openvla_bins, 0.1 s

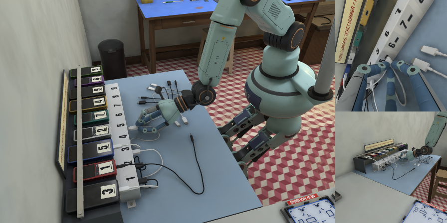R -98 51 902, -88 46 11, 40 60 69, 5, tips 0 -12 145, 9 4 148, -9 4 148. Base. Camera 672, 0 -75 -66

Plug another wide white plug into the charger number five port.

127 128 128 128 128 128 0 128 128 128 128 128 128 128 128 128 128 128 128
